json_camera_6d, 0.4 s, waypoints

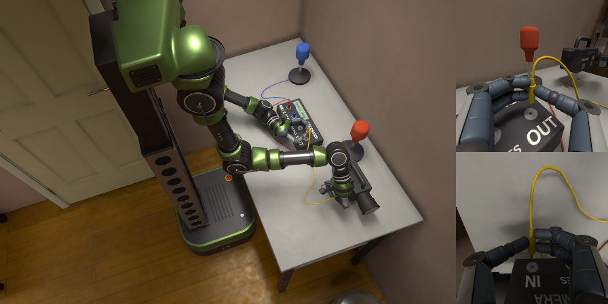R 418 177 1257, 8 51 86, -37 -78 50, 5, tips 0 -12 128, 12 10 130, -12 10 130. L 351 -84 1397, 95 21 -24, -29 87 -40, 4, tips 0 11 128, 12 -10 130, -12 -11 130. Base. Camera 2134, -9 -51 -85
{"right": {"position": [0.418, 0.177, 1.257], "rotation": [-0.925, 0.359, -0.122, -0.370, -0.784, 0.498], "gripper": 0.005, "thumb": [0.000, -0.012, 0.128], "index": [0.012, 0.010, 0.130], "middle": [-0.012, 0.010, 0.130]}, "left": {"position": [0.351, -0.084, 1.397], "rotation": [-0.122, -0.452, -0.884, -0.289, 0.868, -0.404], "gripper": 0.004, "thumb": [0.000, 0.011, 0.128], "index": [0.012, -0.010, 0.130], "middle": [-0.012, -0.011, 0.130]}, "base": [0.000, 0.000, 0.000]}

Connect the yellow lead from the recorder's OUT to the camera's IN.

{"right": {"position": [0.425, 0.173, 1.254], "rotation": [-0.919, 0.372, -0.132, -0.386, -0.778, 0.496], "gripper": 0.000, "thumb": [0.000, -0.006, 0.125], "index": [0.012, 0.005, 0.127], "middle": [-0.012, 0.005, 0.127]}, "left": {"position": [0.353, -0.078, 1.407], "rotation": [-0.115, -0.462, -0.880, -0.290, 0.862, -0.415], "gripper": 0.000, "thumb": [0.000, 0.005, 0.124], "index": [0.012, -0.005, 0.127], "middle": [-0.012, -0.003, 0.126]}, "base": [0.000, 0.000, 0.000]}
